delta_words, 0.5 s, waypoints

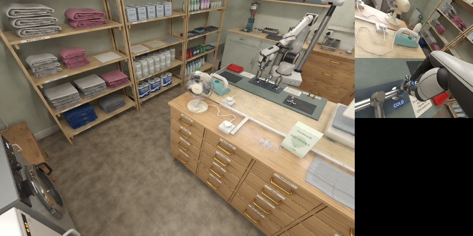R 809 630 1451, -6 100 -1, -100 -6 -3, 5, tips 21 47 177, 23 84 178, 10 63 90, -14 59 80, -31 59 72. Base. Camera 1662, 2 66 75, 100 -2 0

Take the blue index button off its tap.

R down 1 away 2 tipaway 0 open 3t500498500i498503499m500499500r500500500l501499500 B500500500
